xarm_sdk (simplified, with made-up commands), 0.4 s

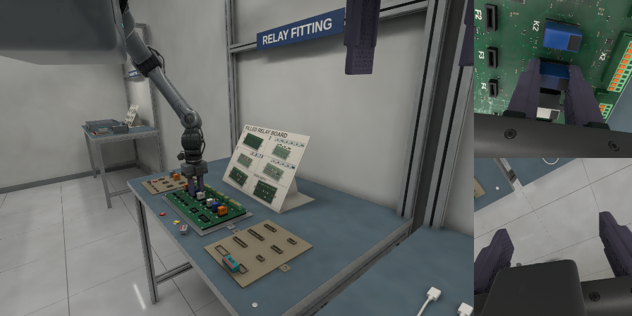R 329 -360 462, 0 0 -100, 0 -100 0, 94. L 261 422 40, 0 0 -100, 96 27 0, 28. Base. Camera 115 -525 443, 31 91 -28, 94 -34 -4
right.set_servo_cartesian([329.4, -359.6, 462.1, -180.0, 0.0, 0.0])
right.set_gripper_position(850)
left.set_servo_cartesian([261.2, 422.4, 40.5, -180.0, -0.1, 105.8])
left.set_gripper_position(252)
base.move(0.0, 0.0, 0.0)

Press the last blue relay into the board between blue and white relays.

right.set_servo_cartesian([329.3, -359.6, 462.0, -180.0, 0.0, 0.0])
left.set_servo_cartesian([261.1, 422.4, 40.5, -180.1, -0.1, 105.7])
left.set_gripper_position(360)
base.move(0.1, -0.1, 0.0)
